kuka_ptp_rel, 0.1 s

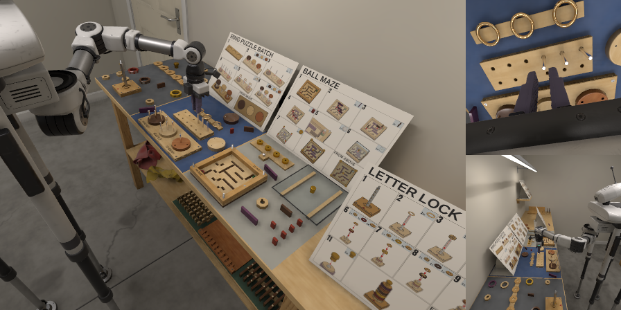R joints -61 105 89 111 76 86 130, 696 32 89, -1 0 -100, -1 -100 0, 17. Torso joints 612. Base. Camera 181 -800 696, 49 57 -66, 78 -63 4

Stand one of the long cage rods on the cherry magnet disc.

PTP_REL {A1 0.14, A2 -0.63, A3 0.99, A4 0.18, A5 0.95, A6 -0.71, A7 -0.19}
